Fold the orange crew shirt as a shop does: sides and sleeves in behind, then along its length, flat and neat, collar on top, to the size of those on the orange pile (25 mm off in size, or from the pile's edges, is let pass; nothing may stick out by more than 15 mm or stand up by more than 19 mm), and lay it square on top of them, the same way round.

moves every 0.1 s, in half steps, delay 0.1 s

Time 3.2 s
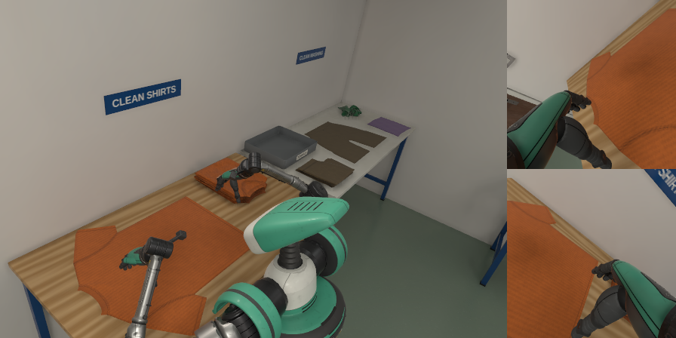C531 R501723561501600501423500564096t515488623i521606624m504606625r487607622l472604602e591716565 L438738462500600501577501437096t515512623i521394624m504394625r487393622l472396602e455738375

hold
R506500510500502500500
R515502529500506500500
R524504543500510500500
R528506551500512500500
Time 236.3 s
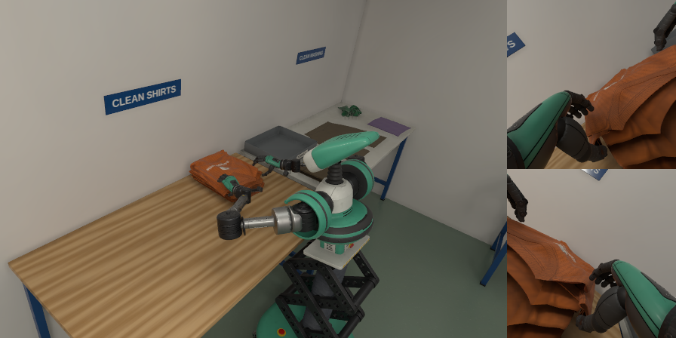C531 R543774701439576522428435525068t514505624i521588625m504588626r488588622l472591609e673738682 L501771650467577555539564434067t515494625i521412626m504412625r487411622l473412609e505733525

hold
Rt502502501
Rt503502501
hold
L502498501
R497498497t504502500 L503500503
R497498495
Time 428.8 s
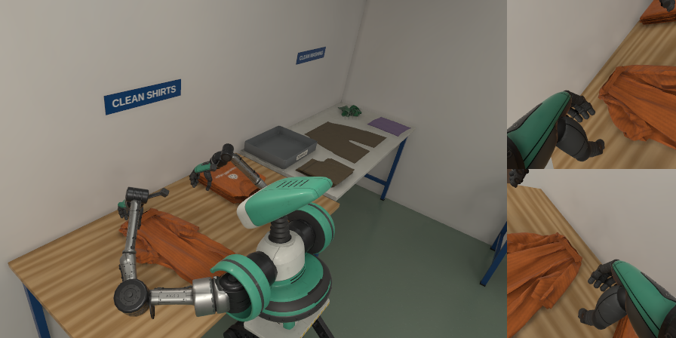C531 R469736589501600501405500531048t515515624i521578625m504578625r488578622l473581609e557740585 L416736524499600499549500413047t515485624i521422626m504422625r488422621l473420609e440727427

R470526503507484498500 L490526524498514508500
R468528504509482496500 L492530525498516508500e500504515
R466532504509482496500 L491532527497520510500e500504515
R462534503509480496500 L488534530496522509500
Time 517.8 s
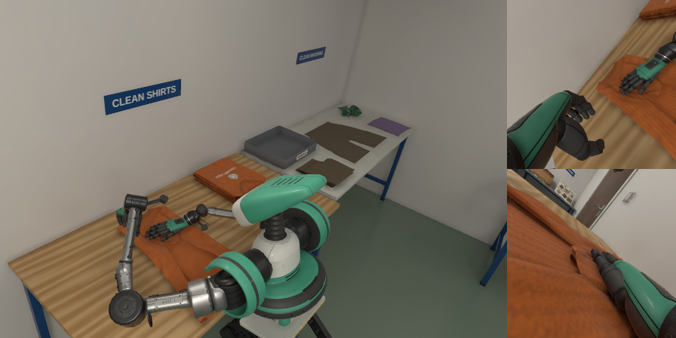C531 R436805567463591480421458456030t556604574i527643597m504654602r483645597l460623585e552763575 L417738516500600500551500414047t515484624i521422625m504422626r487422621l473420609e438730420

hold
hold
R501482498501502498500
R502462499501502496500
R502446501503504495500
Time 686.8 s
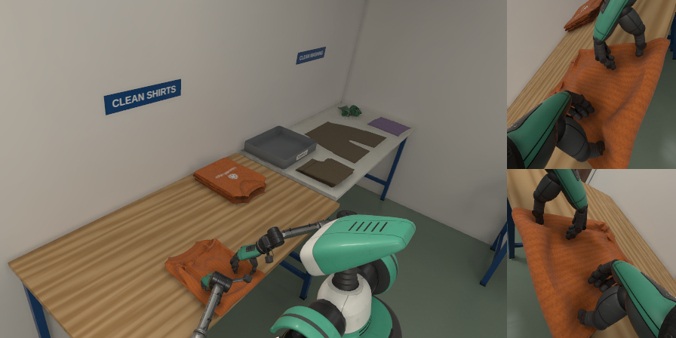C531 R525788518500600500400500508050t515514624i521579626m504579625r488575622l472577609e629737547 L499786486500600500527500404054t514487624i521417625m504418625r487417622l472415609e489741377

R500500500m500497500 L500500500
Rm500497500l500498500 L502500499
R503500497m500497500r500499500l500498500 L505500495
R508502494i500499500r500499500 L508502492
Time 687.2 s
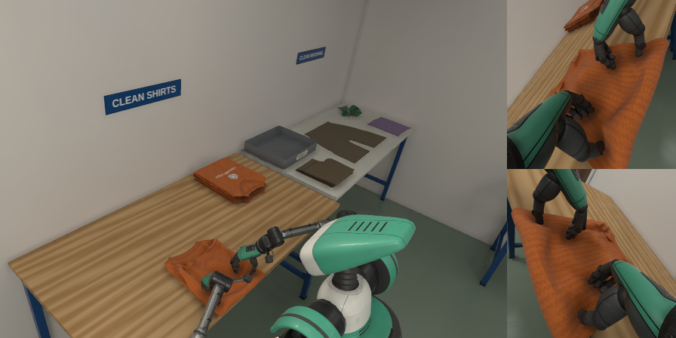C531 R525788518500600500400500508048t515514624i521578626m504577625r488572622l472574609e629737548 L499786486500600500527500404054t514487624i521417625m504418625r487417622l472415609e489741377

R510502492 L513500491
R511502490t500501500i500499500m500498500r500498500l500499500 L513500489
R510500492 L513502491
R508502494i500499500 L508502492
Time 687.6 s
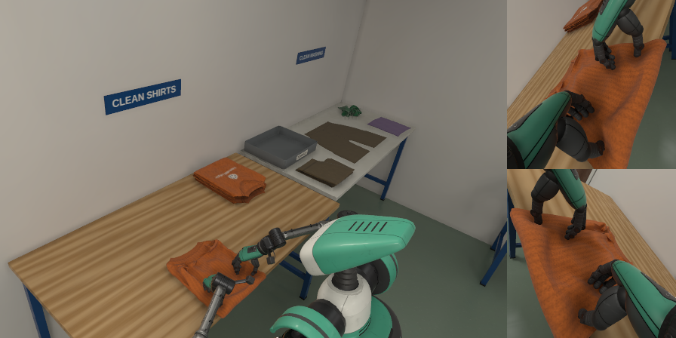C531 R527788516500600500400500508047t515515624i521577626m504576625r488571622l472573609e630737547 L502786484500600501527501404054t514486624i521417625m504417625r487417622l472415609e489741376

Rm500498500l500499500
hold
Ri500499500
hold
Rt500498500i500506500m500507500r500508500l500508500
Rr500509500l501508500
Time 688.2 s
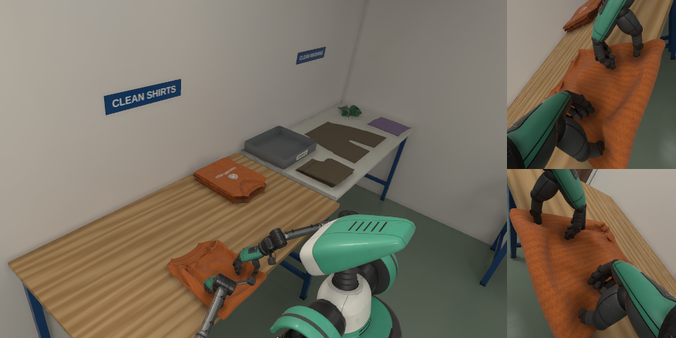C531 R528788516500600500400500508046t515515624i521576626m504575625r488570622l472572609e631737547 L502786483500600501527501404054t514486624i521417625m504417625r487417622l472415609e490741375

Rm500506500r500509500l501507500
Rr500507500l501505500
Ri500501500l500505500
Rl500504500
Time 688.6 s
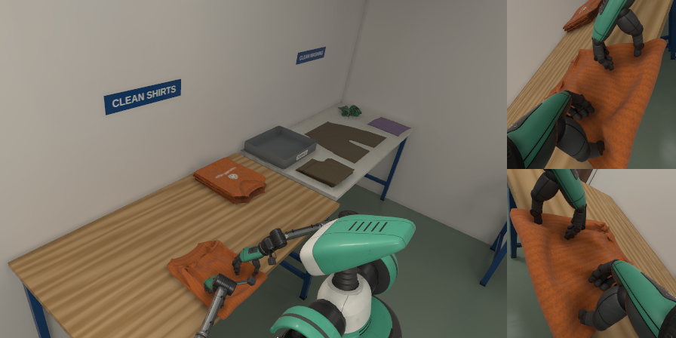C531 R528788516500600500400500508052t515514624i521582626m504581625r488581622l473581610e631737547 L502786483500600501527501404054t514486624i521417625m504417625r487417622l472415609e490741375

hold
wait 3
L500494500
L500486500
L499480502
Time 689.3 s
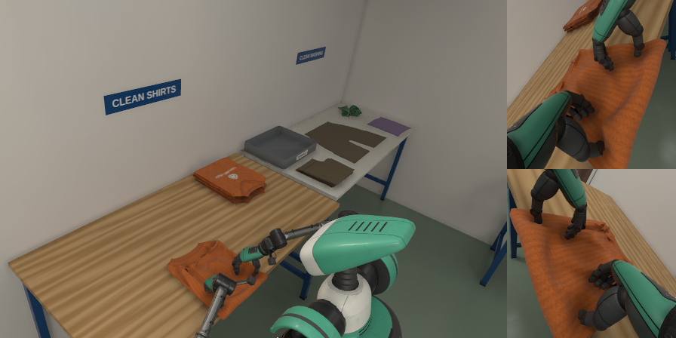C531 R528788516500600500400500508053t515514624i521582626m504581625r488583622l473585610e631737547 L503786483500600500527500404054t514486624i521417625m504417625r487417622l472415609e490740375

L499480502
L499478502
L499478502
L498480501
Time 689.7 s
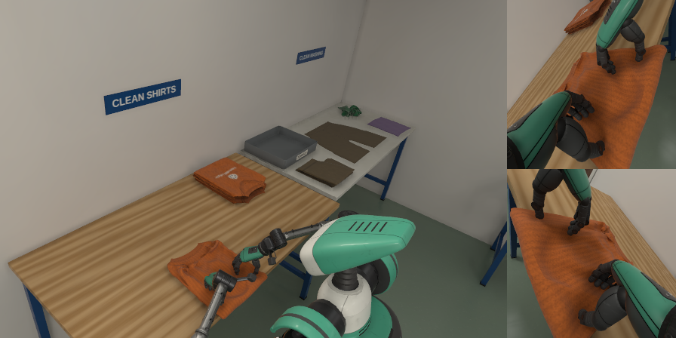C531 R528788516500600500400500508053t515514624i521582626m504581625r488583622l473585610e631737547 L502781483500600500527500404054t514487624i521417625m504417625r487417622l472415609e489739375

L497482503
L494482515501502498500
L490480532501506496500
L485480552499508496500
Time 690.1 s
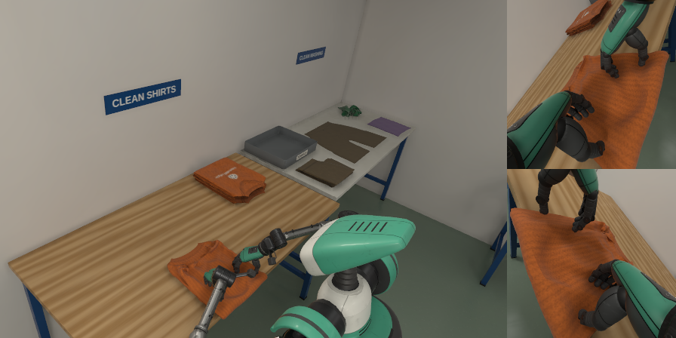C531 R528788515500600500400500508053t515514624i521582626m504581625r488583622l473585610e631737547 L502778485501600501526500403054t514487624i521417625m504417625r487417622l472415609e489738377

L480482569498510493500
L481486582498512493500
L482488586498514491500e499494584
L490494588500514492500
